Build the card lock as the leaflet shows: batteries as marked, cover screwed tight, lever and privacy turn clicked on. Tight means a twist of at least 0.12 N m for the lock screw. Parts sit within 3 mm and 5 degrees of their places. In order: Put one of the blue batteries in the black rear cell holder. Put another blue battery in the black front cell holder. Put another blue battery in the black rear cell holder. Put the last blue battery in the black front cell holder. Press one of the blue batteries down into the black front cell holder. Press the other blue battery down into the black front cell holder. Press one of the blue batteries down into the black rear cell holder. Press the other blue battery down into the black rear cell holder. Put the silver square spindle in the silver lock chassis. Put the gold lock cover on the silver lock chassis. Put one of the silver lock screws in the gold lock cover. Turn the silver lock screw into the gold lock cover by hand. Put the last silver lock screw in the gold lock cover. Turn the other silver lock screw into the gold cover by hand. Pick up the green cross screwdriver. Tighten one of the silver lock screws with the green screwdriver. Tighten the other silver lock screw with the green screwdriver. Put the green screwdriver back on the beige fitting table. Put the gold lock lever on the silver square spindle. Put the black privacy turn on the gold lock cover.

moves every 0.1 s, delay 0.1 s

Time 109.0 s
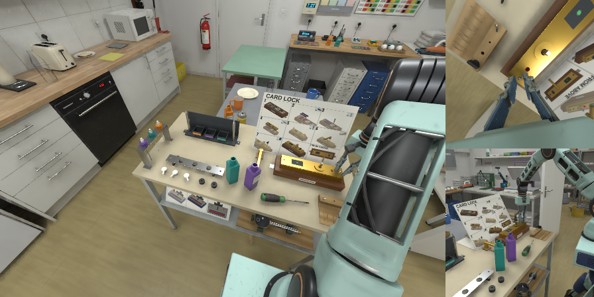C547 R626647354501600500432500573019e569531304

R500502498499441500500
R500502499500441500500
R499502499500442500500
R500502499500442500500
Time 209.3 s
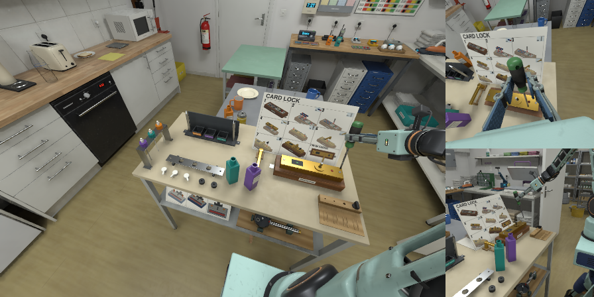C547 R618603358497562578600498505033e564506261

R459510497484482495500
R456511494484482493500
R454512491485482491500
R453513489486481491500
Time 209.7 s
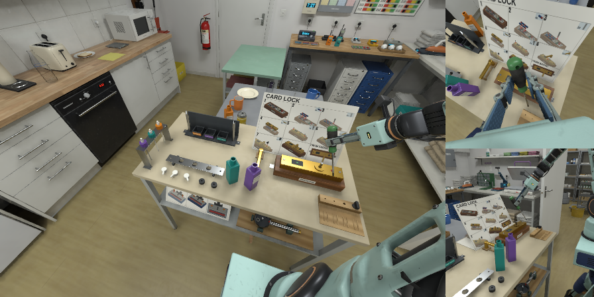C547 R601607358484580558595496532032e559505264

R453516487486481490500
R455519485487481489500
R456524483488481488500
R459530482489481488500
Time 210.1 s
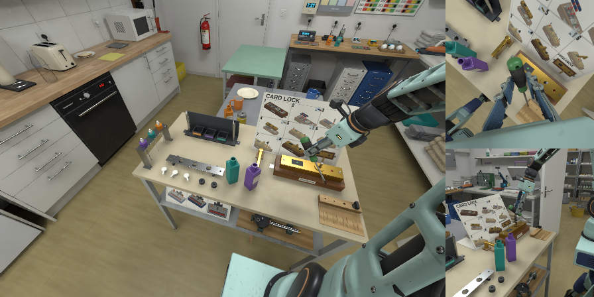C547 R578615352485594531578492562032e551504265

R464534482491482487500
R468537481492482486500
R473539480493481485500
R477540480494481485500
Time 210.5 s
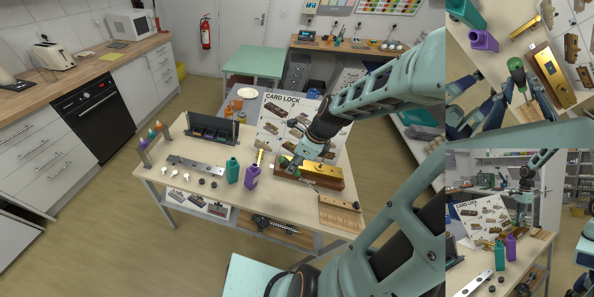C547 R561630344499599514555489583033e546504269

R482541479495481485500
R486541478496481485500e484509527
R489538481498484486500e480511528
R493533485499488490500e476513527
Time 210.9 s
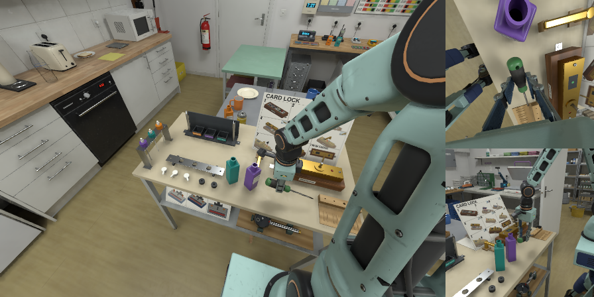C547 R554646336516598508530487595033e541507280

R496527491499493494500e479513524
R499521497
R501514500
R501509500
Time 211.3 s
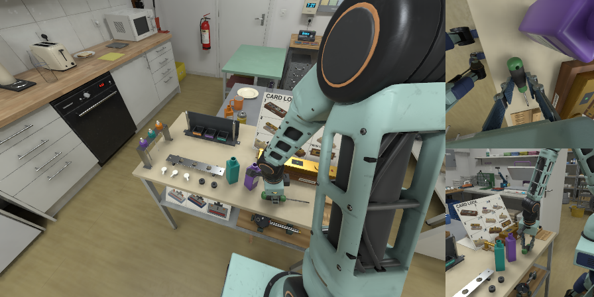C547 R551660331528596510513486598033e532513291

hold
hold
R500502499500500500515
R500502499500500500513
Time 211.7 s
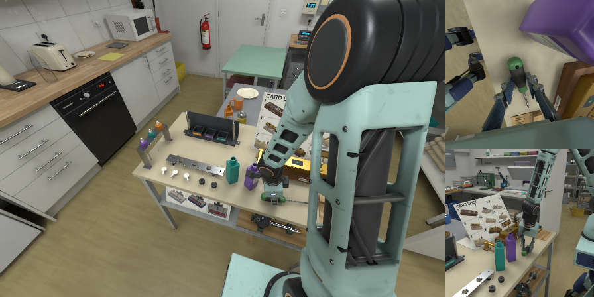C547 R551663331528596510513486598033e531514293

R500500500
hold
R500499500
R500495500
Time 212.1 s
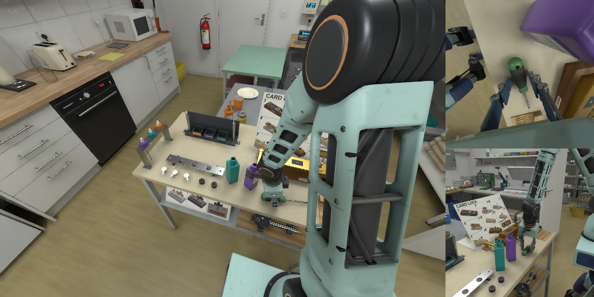C547 R551663331528596510513486598046e530514293

R500488500
R500478501500499500500
R500470504500498501500
R500463510499495501500
